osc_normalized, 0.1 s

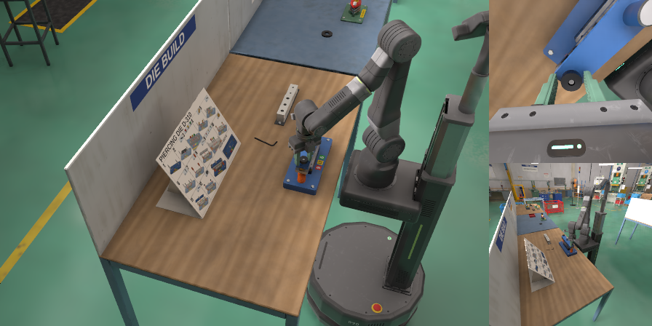R 325 131 144, 0 0 -100, -69 -73 0, 42. Base. Camera 82 1444 1493, 24 -65 -72, -95 -32 -2

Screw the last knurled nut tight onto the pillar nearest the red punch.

[0.000, 0.000, 0.000, -0.001, 0.001, 0.338, 0.24, 0.000, 0.000, 0.000]
